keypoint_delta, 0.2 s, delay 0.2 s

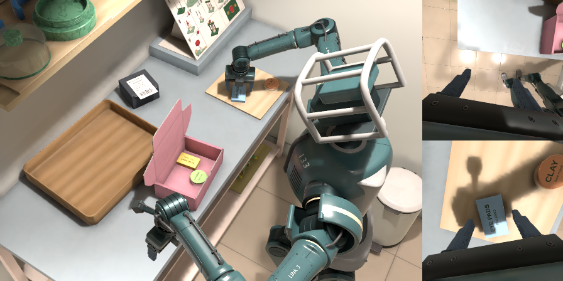R 132 1395 1410, 3 98 22, 99 -1 -11, 78. L -103 1174 614, -14 98 11, 62 0 78, 86. Base. Camera 2290, 1 77 63, 100 -1 0

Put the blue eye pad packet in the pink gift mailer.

R500522500516499498485499502 L500500500
